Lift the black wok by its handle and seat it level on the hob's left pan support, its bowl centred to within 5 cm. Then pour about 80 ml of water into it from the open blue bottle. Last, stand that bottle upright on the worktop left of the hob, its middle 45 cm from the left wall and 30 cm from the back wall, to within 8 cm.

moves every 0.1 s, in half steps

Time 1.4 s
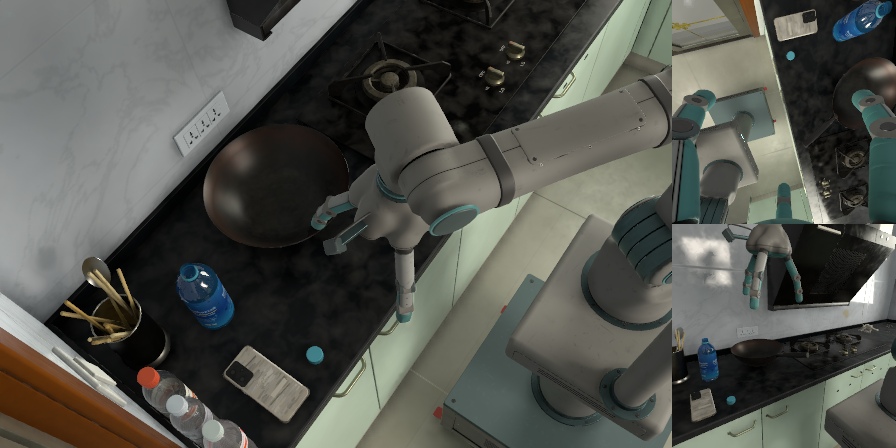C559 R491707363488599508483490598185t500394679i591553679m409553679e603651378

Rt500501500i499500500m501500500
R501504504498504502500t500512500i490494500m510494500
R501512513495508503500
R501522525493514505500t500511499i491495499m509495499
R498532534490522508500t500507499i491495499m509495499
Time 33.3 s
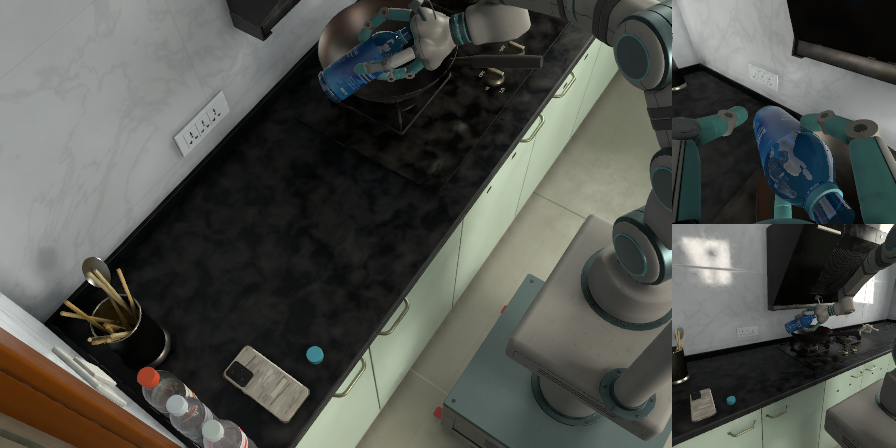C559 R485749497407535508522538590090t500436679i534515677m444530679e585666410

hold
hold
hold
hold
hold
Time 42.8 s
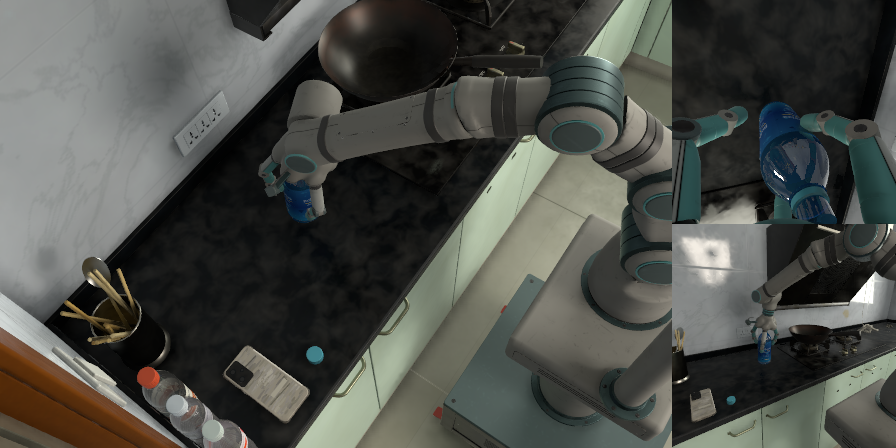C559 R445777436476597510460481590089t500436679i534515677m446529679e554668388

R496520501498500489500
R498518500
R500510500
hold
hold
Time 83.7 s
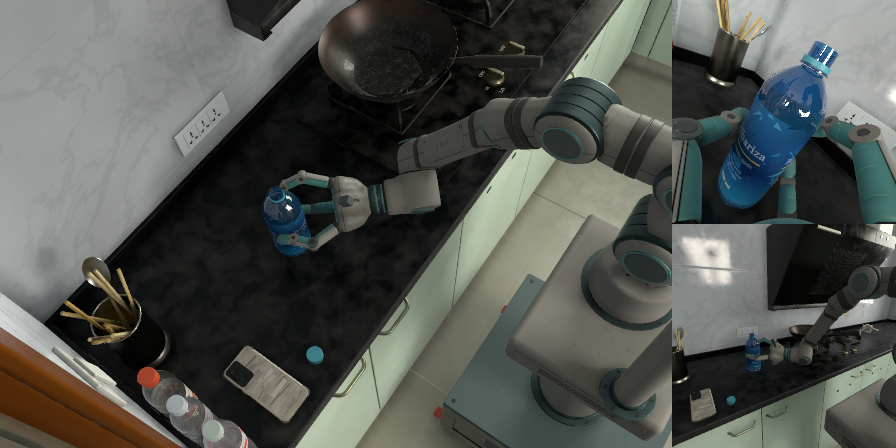C559 R437787427400506492492501600074t500440679i531525677m469525677e563696405

hold
hold
hold
hold
hold
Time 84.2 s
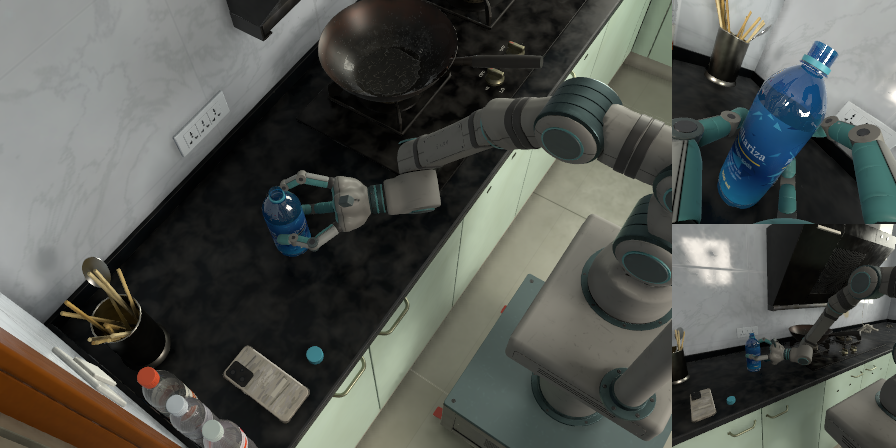C559 R437787427400506492492501600073t500440679i530525676m469525677e563696405

hold
hold
hold
hold
Ri494487497m506487497
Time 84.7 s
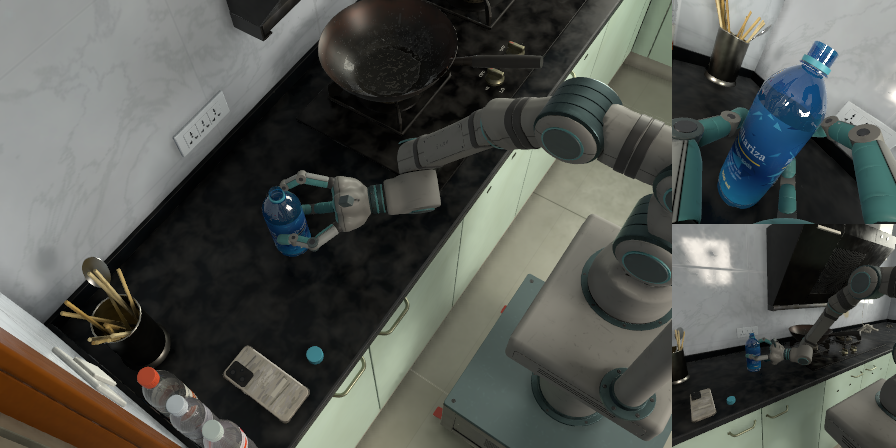C559 R437787427400506492492501600073t500440679i531525676m469525677e563696405

hold
hold
hold
hold
hold
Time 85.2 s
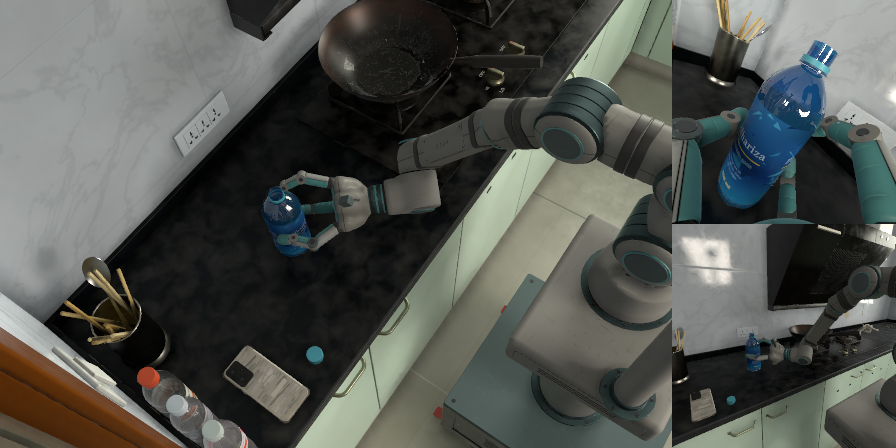C559 R437787427400506492492501600073t500440679i531524677m469525677e563696405

hold
hold
hold
hold
Rt500514498i495492498m505493498
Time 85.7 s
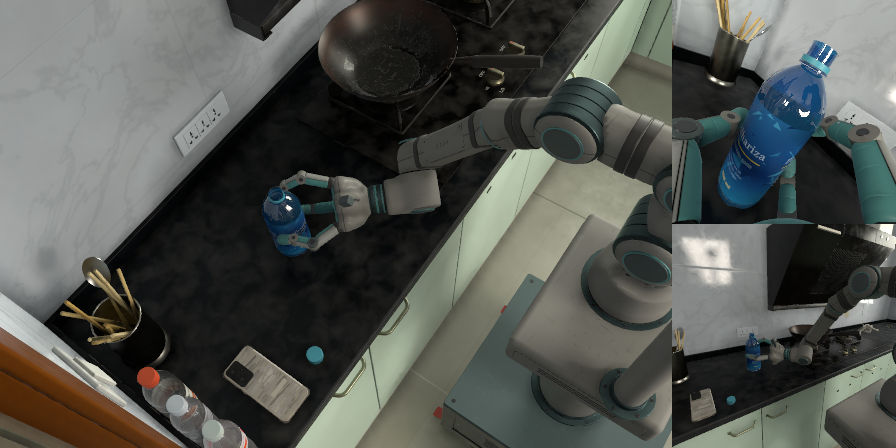C559 R437787427400506492492501600073t500440679i531524677m469525677e563696405

Rt500504499i499498499m501497499
Rt500499500i501501500m499500500
Rt500497500i503501500m497501500
Rt500496500i506502500m493502500
Rt500483500i529512501m471511501
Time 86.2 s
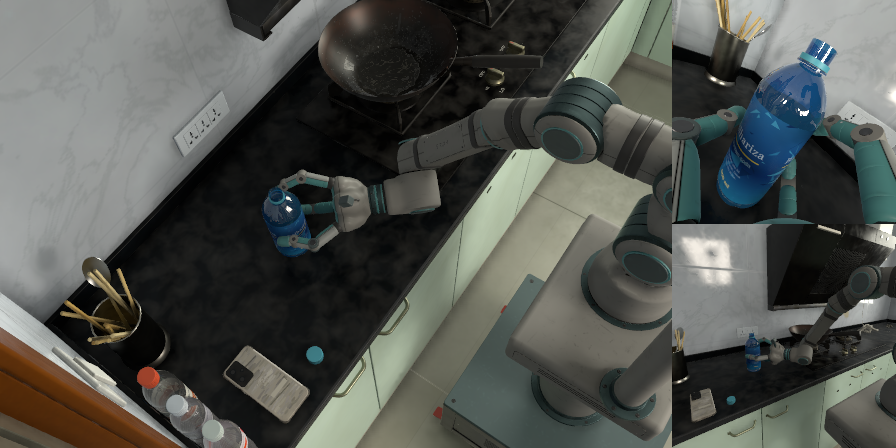C559 R437787427400506492492501600084t500434679i535527677m465528677e563696405

Rt500471499i543519500m455520500
Rt500475499i533514501m463515500
Rt500492500i516507500m483506500
Rt500506500i503500500m498499500
Rt500509500
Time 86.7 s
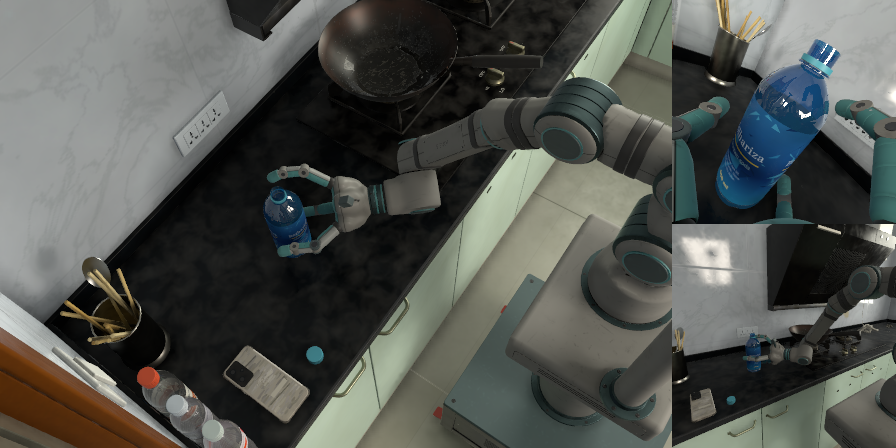C559 R437787427400506492492501600150t500414679i572542679m427542679e563697405

Rm502499500
hold
hold
hold
R516494502
